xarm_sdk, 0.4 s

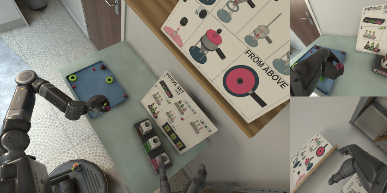R 531 -121 553, 63 77 11, 73 -63 26, 96, tips 15 -12 123, 21 106 124, 4 106 125, -13 107 122, -28 104 102. L 443 293 142, 38 -27 -88, -65 -76 -5, 8, tips 15 -31 124, 15 -63 125, 6 -45 63, -10 -43 56, -22 -42 51. Base. Camera 359 -83 1067, 30 34 -89, 88 -45 13
right.set_servo_cartesian([530.6, -121.1, 553.1, 66.4, -73.7, 163.5])
right.set_gripper_position(850)
right.move_thumb(15.0, -12.0, 123.1)
right.move_index(21.1, 105.7, 124.2)
right.move_middle(3.9, 106.3, 125.3)
right.move_ring(-12.5, 106.7, 121.6)
right.move_little(-28.1, 104.4, 102.2)
left.set_servo_cartesian([442.9, 293.2, 141.8, -176.7, -27.6, -42.0])
left.set_gripper_position(73)
left.move_thumb(15.0, -30.7, 124.3)
left.move_index(15.2, -63.0, 125.0)
left.move_middle(6.4, -45.0, 62.7)
left.move_ring(-10.0, -42.7, 56.1)
left.move_little(-21.8, -41.6, 51.0)
base.move(0.0, 0.0, 0.0)

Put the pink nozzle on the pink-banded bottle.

right.set_servo_cartesian([530.7, -121.1, 553.0, 66.2, -73.7, 163.7])
left.set_servo_cartesian([484.2, 196.7, 163.3, -176.6, -25.8, -60.7])
left.set_gripper_position(0)
left.move_thumb(16.1, -41.0, 121.4)
left.move_index(16.5, -53.6, 122.2)
left.move_middle(6.4, -45.0, 63.4)
left.move_ring(-10.0, -42.6, 56.0)
left.move_little(-21.5, -41.5, 50.9)
base.move(0.0, -0.1, 0.0)
